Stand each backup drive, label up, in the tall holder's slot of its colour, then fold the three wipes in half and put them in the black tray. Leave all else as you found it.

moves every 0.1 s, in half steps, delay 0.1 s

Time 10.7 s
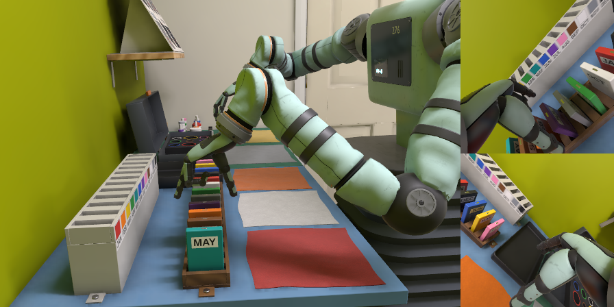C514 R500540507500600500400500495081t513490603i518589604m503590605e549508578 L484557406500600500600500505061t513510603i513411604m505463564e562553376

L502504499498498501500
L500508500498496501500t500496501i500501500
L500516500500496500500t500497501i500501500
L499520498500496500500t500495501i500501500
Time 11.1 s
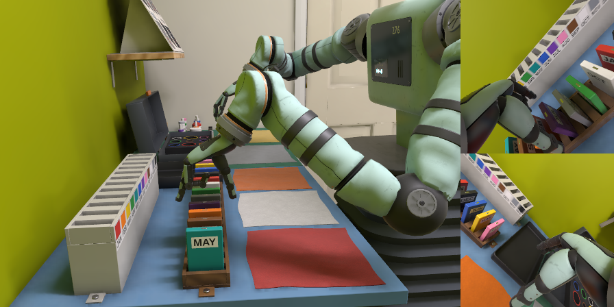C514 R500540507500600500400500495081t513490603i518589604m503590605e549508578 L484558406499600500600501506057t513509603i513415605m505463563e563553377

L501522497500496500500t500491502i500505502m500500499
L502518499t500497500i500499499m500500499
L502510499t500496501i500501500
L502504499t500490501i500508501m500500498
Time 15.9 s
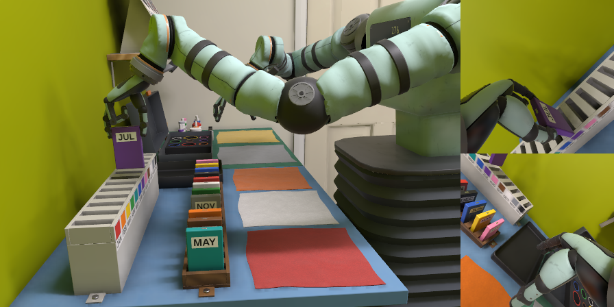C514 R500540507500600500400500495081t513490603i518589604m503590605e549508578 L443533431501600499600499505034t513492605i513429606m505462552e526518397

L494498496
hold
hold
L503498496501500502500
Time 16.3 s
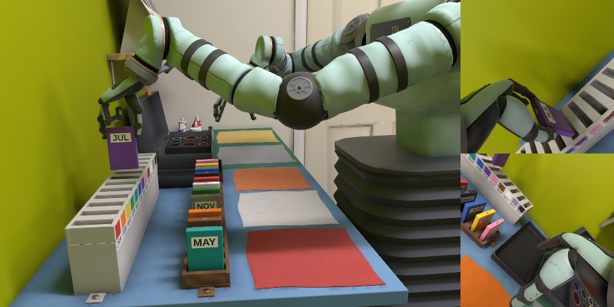C514 R500540508500600500400500495081t513490603i518589604m503590605e549508578 L442534431500600500600500505034t513492605i513429606m505462552e525516397

hold
L502498499
L502500499
L504506498
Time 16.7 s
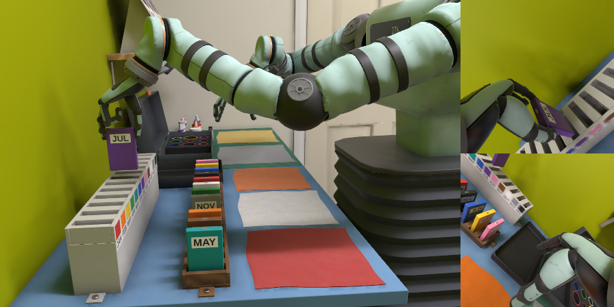C514 R500540508500600500400500495081t513490603i518589604m503590605e549508578 L441534431500600500600500505034t513492605i513429606m505462552e525517397

L503512496503500501500
L503516496
L503518496
L504518498
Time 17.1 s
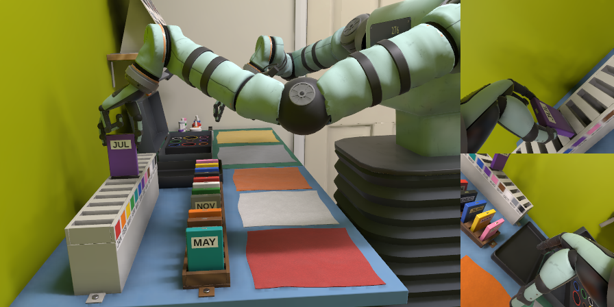C514 R500540508500600500400500495081t513490603i518589604m503590605e549508578 L441538431499600501600501505034t513492605i513429606m505462552e526518396

L504518498
L502516499
L502512499
L504510498
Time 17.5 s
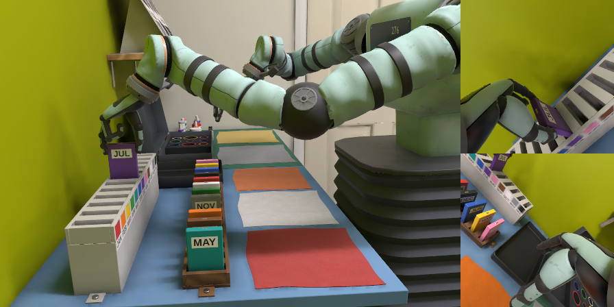C514 R500540508500600500400500495081t513490603i518589604m503590605e549508578 L441542431499600501600501505034t513492605i513429606m505462552e527520396

L504506498
L504502498
hold
hold
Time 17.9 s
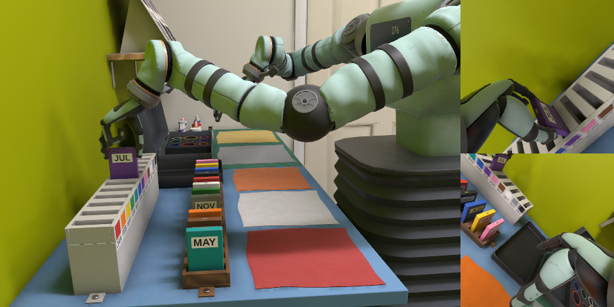C514 R500540508500600500400500495081t513490603i518589604m503590605e549508578 L441544431499600501600501505034t513492605i513429606m505462552e527521396

hold
Lt501489499i501511499
Lt501500500i500501500
Lt500501500i500499500
Lt500501500i500498500
Lt500502500i500498500
Lt500502500i500498500
Lt500509500i500492500m500501504
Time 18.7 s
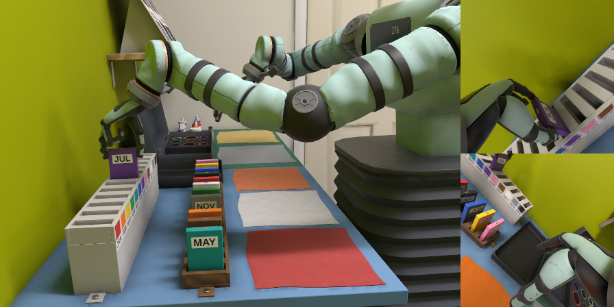C514 R500540508500600500400500495081t513490603i518589604m503590605e549508578 L441544431499600501600501505037t513494605i513426606m505462552e527521396

Lt500509500i500492500m500500505
Lm500500505
Lm500500505
Lm500500504
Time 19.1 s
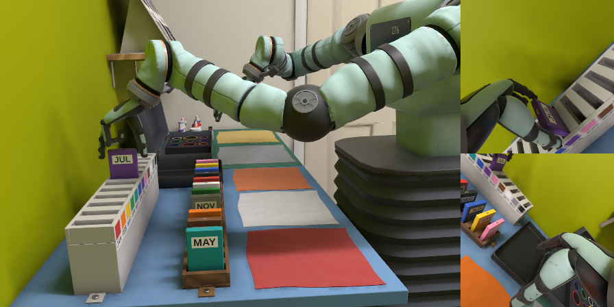C514 R500540508500600500400500495081t513490603i518589604m503590605e549508578 L441544431499600501600501505050t513503605i513418606m505463557e527521396

Lm500501504
hold
hold
L503490496
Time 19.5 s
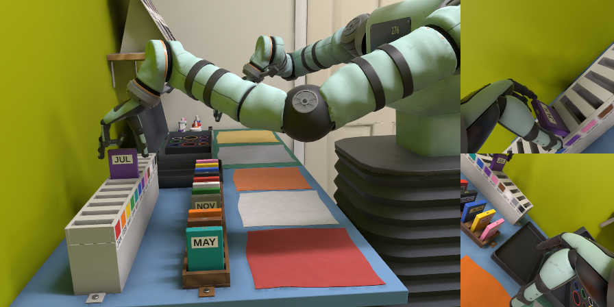C514 R500540508500600500400500495081t513490603i518589604m503590605e549508578 L441544431499600501600501505051t513504605i513418605m505464562e527521396

L503482496
L504468498
L506458499
L524458499
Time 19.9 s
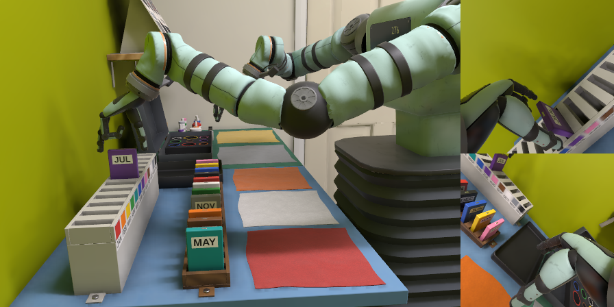C514 R500540508500600500400500495081t513490603i518589604m503590605e549508578 L442539431499600501600501505051t513504605i513418605m505464562e527520396

L546462502e505512488
L568476502
L585490501499500498500t499500500
L589500505e530548490
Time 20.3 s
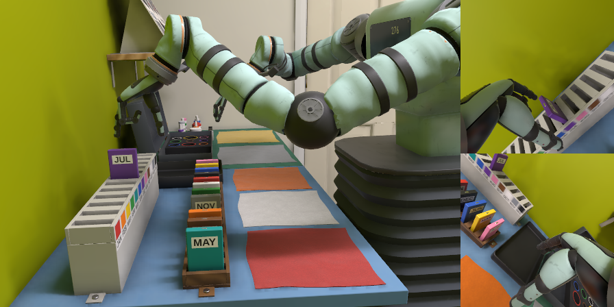C514 R500540508500600500400500495081t513490603i518589604m503590605e549508578 L453533432499600501600501505051t513504605i513418606m505464562e529524394

L587506518e526538489
L570518539e521530506
L553530559498500496500e511516513
L545534569e500502509
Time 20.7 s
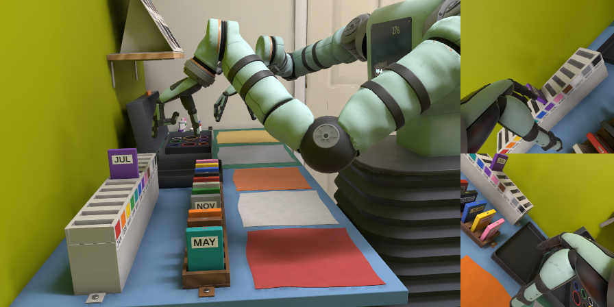C514 R500540507500600500400500495081t513490603i518589604m503590605e549508578 L469536438499600501600501505051t512504605i513418606m505464562e535533393

L541534571e496496511
L541534569500500500500e495494512
L538534564e490488507
L530538548e490488503
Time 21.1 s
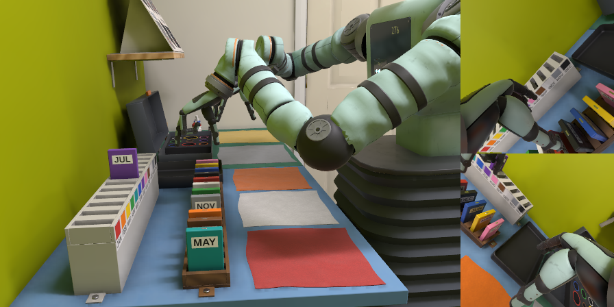C514 R500540508500600500400500495081t513490603i518589604m503590605e549508578 L478545454499600499600501505051t512504605i513418606m505464562e535533396

L521540530e499498503
L512536514
L504530505
L504522498
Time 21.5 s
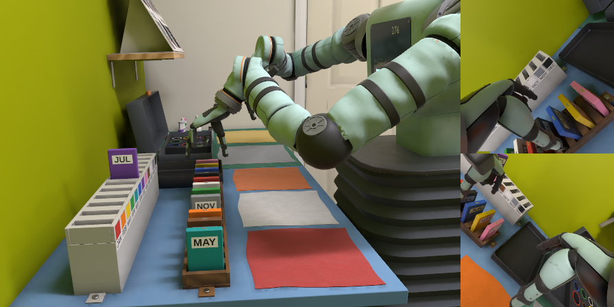C514 R500540508500600500400500495081t513490603i518589604m503590605e549508578 L481553460499600499600501505051t512504605i513418606m505464562e535533396

L504514498
L502506499
hold
hold
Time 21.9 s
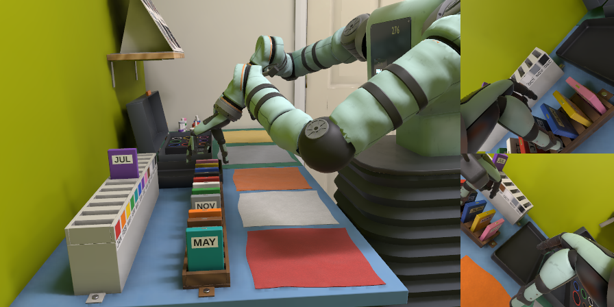C514 R500540508500600500400500495081t513490603i518589604m503590605e549508578 L481557460500600500600500505051t512504605i513418606m505464562e536534396

L503500496
L503506496
L504514498
L504518498
L501520497
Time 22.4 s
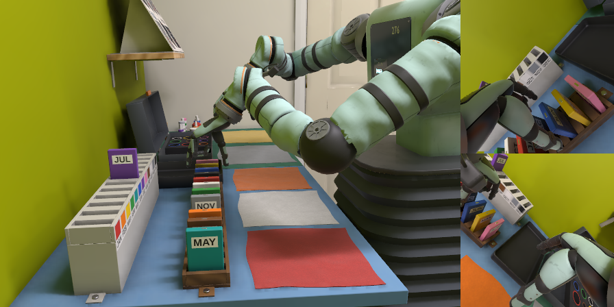C514 R500540508500600500400500495081t513490603i518589604m503590605e549508578 L482559460500600500600500505051t512504605i513418606m505464562e536535395

L501522497
L503516496
L504508498
hold
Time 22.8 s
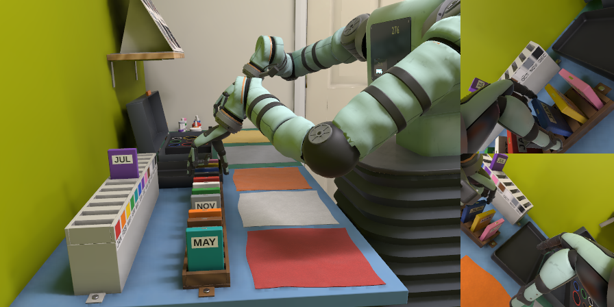C514 R500540508500600500400500495081t513490603i518589604m503590605e549508578 L482564460500600499600500505051t512504605i513418606m505464562e537536395

hold
Lt500498500i499502500
Lt500496500i499505500
Lt500496500i500504500
Lt500496500i500504500
Lt500496500i500504500
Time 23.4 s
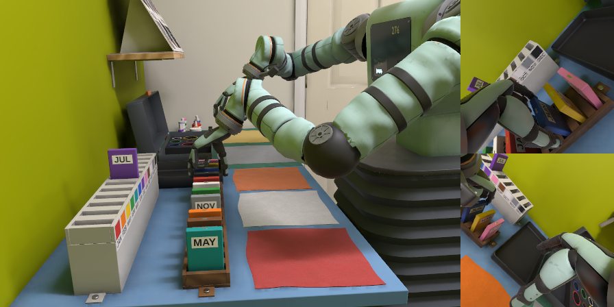C514 R500540508500600500400500495081t513490603i518589604m503590605e549508578 L482564460500600500600500505043t513499605i513423606m505464562e537536395

hold
Lt500497500i500504500
Lt500497500i500504500
Lt500497500i500504500
Lt500497500i500504500
Lt500497500i500499500
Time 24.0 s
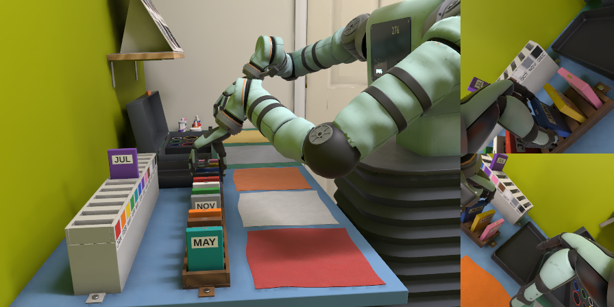C514 R500540508500600500400500495081t513490603i518589604m503590605e549508578 L482564460500600500600500505036t512495605i512428606m505464562e537536395

Li500503500
Lt501490500i501512499m500500498
Lt501482499i502520498m500500497
Lt501480498i502520497
Lt501478497i502521496m500500497
Lt501479497m500500497
hold
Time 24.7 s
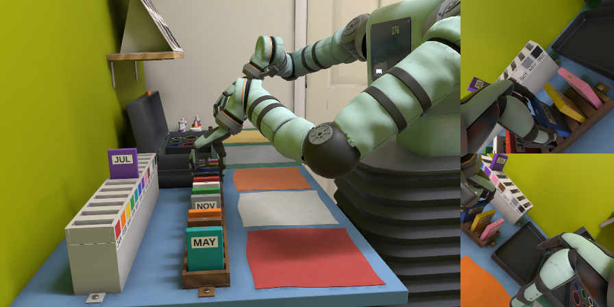C514 R500540508500600500400500495081t513490603i518589604m503590605e549508578 L482564460500600500600500505034t513493605i513431605m505464558e537536395

Lm500500497
hold
L502490499
L502480499m500500498
L504468498
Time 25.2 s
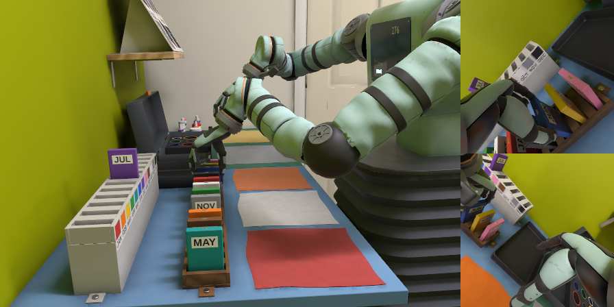C514 R500540508500600500400500495081t513490603i518589604m503590605e549508578 L482563460500600500600500505034t513493605i513431605m505464555e537536395

L504458498
L501444497i501520497m500499499e486482507
L501432497e479474508
L501418497e470456502
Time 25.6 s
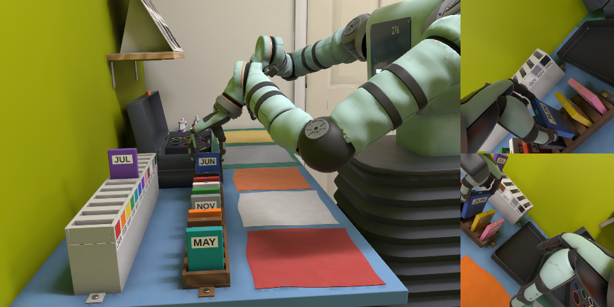C514 R500540508500600500400500495081t513490603i518589604m503590605e549508578 L482553460499600500600501505034t513493605i512431605m505463553e535534396

L501414493e469450500
L490424471
L477442449
L469464433
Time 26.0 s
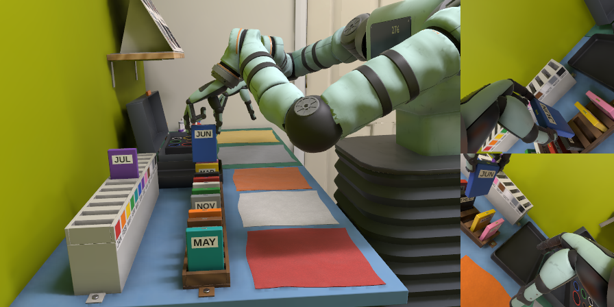C514 R500540508500600500400500495081t513490603i518589604m503590605e549508578 L480537456499600500600501505034t513493605i512431605m505463553e530525395

L466482421
L464488417
L462488418e508498456
L462490418e510500462
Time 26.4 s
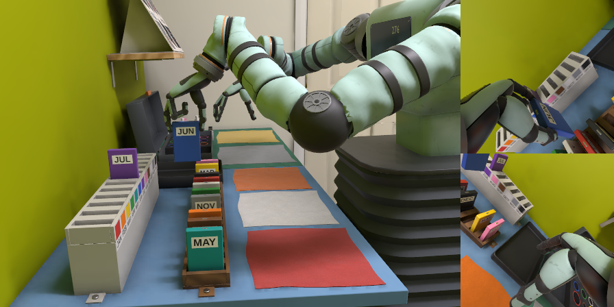C514 R500540507500600500400500495081t513490603i518589604m503590605e549508578 L471533439500600500600500504034t513493605i512431605m505463553e530522384

L460490422
L445494438
L432498457
L430500476
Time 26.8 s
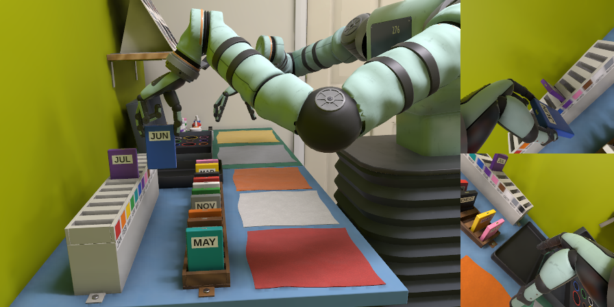C514 R500540507500600500400500495081t513490603i518589604m503590605e549508578 L460532424500600500600500505034t513493605i512431605m505463553e531521377

L436502491
L445502498
L457500499
L471498501
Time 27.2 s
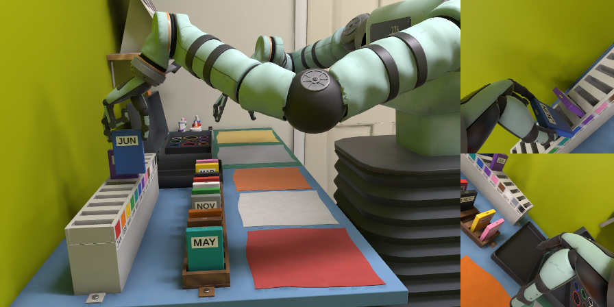C514 R499540508500600500400500495081t513490603i518589604m503590605e549508578 L446533422501600500600499505034t513493605i512431605m505463553e527515381

L485498501
L494496501
hold
hold
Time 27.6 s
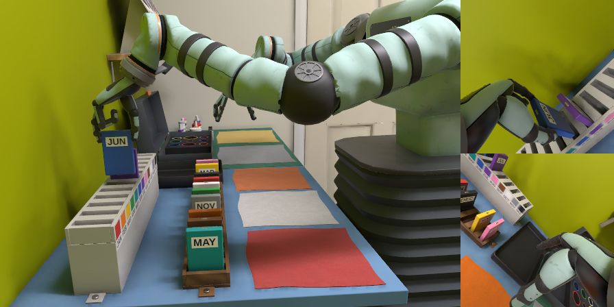C514 R500540507500600500400500495081t513490603i518589604m503590605e549508578 L442533422500600500600500505034t513493605i512431605m505463553e525512384

L504498498
hold
hold
L502500499
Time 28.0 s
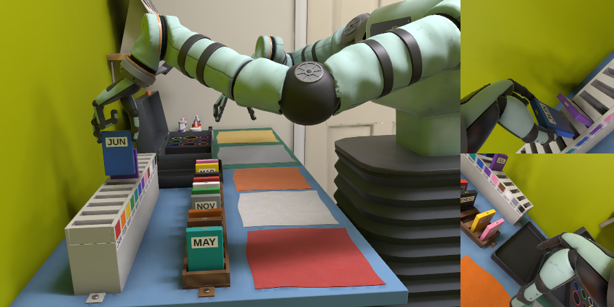C514 R500540508500600500400500495081t513490603i518589604m503590605e549508578 L442534422500600500600500505034t513493605i512431605m505463553e525512384

L502504499502502499500
L502510499
L502514499502502499500
L502518499t500479497i503521497
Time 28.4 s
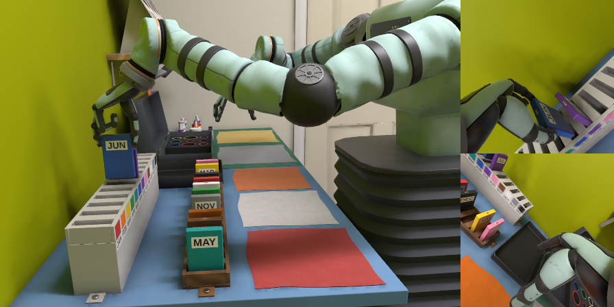C514 R500540508500600500400500495081t513490603i518589604m503590605e549508578 L442536422500600500600500504034t513493605i512431605m505463553e525513384

L504518498
L504518500
L504518500
L504516498
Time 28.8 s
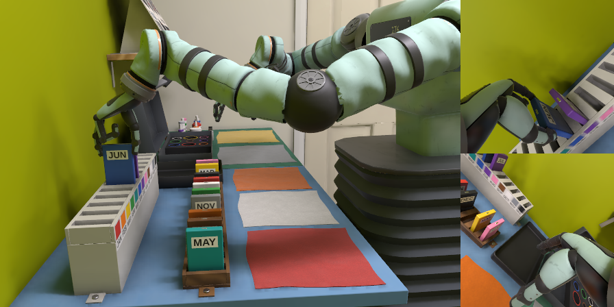C514 R500540507500600500400500495081t513490603i518589604m503590605e549508578 L442541422500600501600500503034t512493604i513430605m505463553e526515384

L502512499
L504508498
L504504498
hold
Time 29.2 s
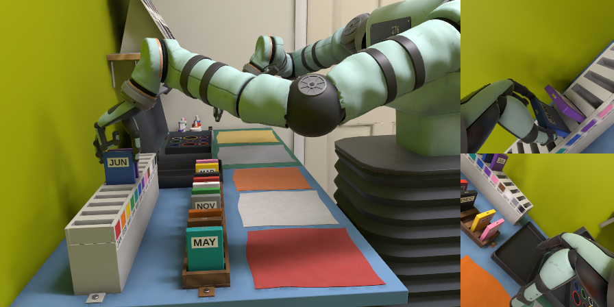C514 R500540508500600500400500495081t513490603i518589604m503590605e549508578 L442544422500600501600500503034t512493604i513430605m505463553e527516384

hold
L504498500
hold
Lt501485499i501516498
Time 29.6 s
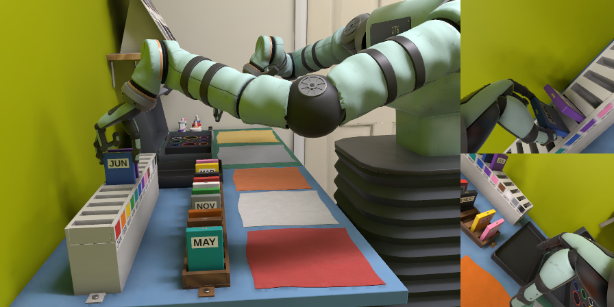C514 R500540508500600500400500495081t513490603i518589604m503590605e549508578 L442544422500600501600500503034t512493604i513430605m505463553e527517384

Lt500495500i500506500
Lt500501500i500499500
Lt500501500i500499500
Lt500502500i500499500
Lt500502500i500498500
Lt500505500i500494500m500500501
Lt500509500i500489500m500501505
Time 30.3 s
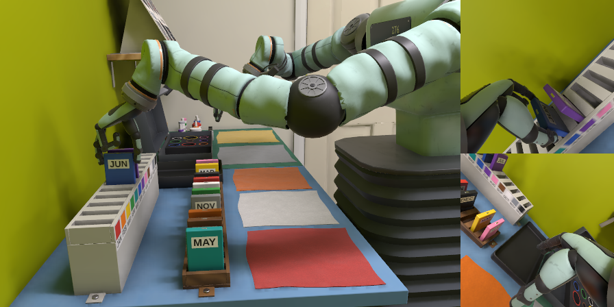C514 R500540508500600500400500495081t513490603i518589604m503590605e549508578 L442544422500600501600500503038t512496604i513427605m505463553e527517384

Lt501508500i500491500m500502506
Lm500501506
Lm500500505
Li500501500
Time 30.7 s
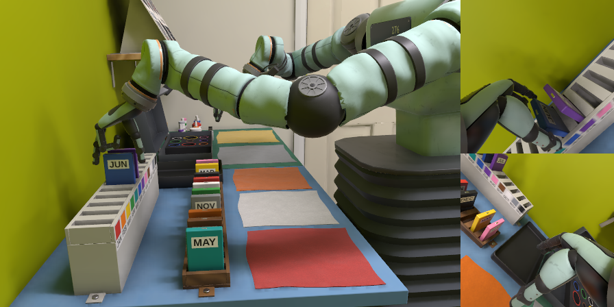C514 R500540508500600500400500495081t513490603i518589604m503590605e549508578 L442544422500600501600500503051t512504604i513417605m505464559e527517384

hold
hold
L501490497
L501482497
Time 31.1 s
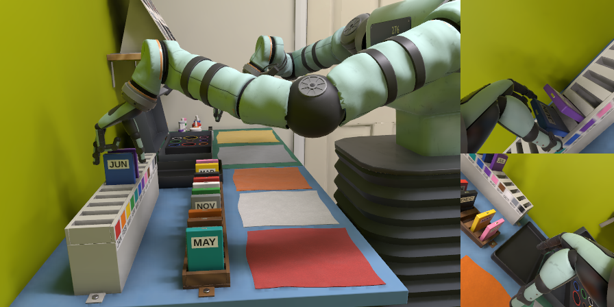C514 R500540508500600500400500495081t513490603i518589604m503590605e549508578 L442544422500600501600500503051t513504604i513418605m505464562e527517384

L504472498
L506460499m500500501
L518454500
L536456500
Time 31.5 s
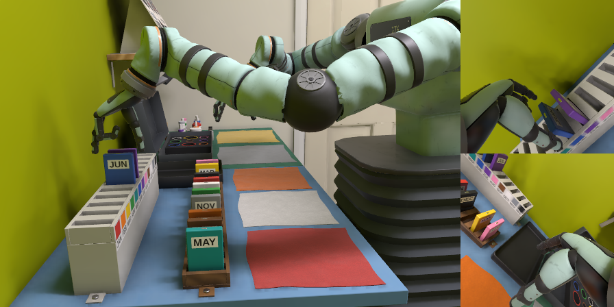C514 R500540508500600500400500495081t513490603i518589604m503590605e549508578 L442537422500600501600500503051t513504604i513418605m505464562e526515384

L561472501
L579488502500498500500
L588498502
L589504503e527532469
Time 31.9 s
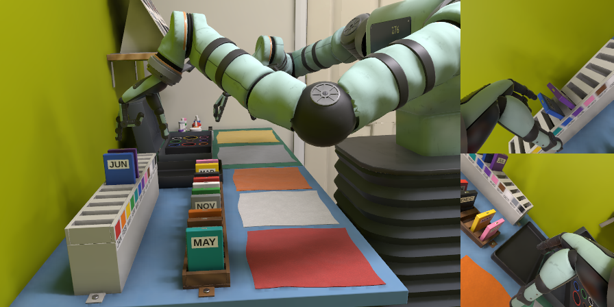C514 R500540508500600500400500495081t513490603i518589604m503590605e549508578 L456533423499600501600501504051t513504604i513418605m505464563e530519378

L584520503499500498500
L577538502496498497500
L572550502
L565558501
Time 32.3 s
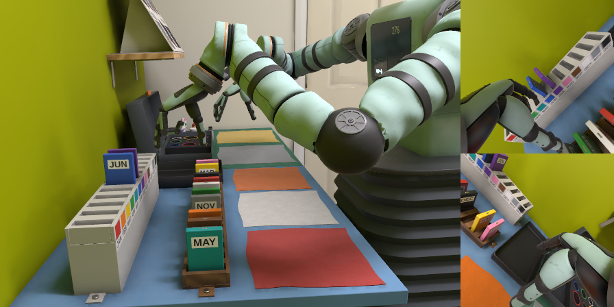C514 R500540507500600500400500495081t513490603i518589604m503590605e549508578 L473539423499600499600501505051t513504604i513418605m505464563e537527372

L552564501
L536566500
L520562499
L506554499
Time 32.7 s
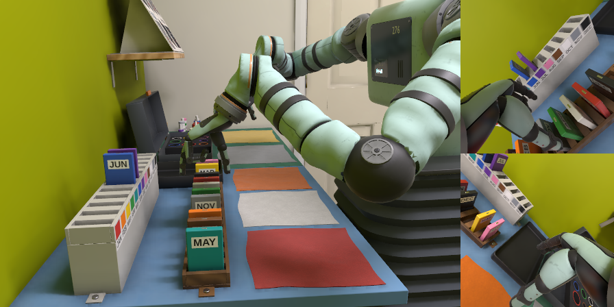C514 R500540507500600500400500495081t513490603i518589604m503590605e549508578 L483553424500600499600500505051t513504604i513418605m505464563e546536368

L502542499
L502532499
L502522499
L503514501
